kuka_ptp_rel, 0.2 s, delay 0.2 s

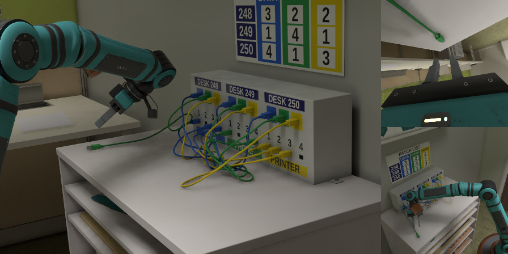R joints -16 22 85 46 95 -117, 729 361 83, -48 61 -63, -78 -62 0, 25. Camera -194 -963 436, 67 70 -24, 71 -70 -6

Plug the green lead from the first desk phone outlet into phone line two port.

PTP_REL {A1 -0.33, A2 0.57, A3 0.38, A4 -0.44, A5 -0.01, A6 -1.18}
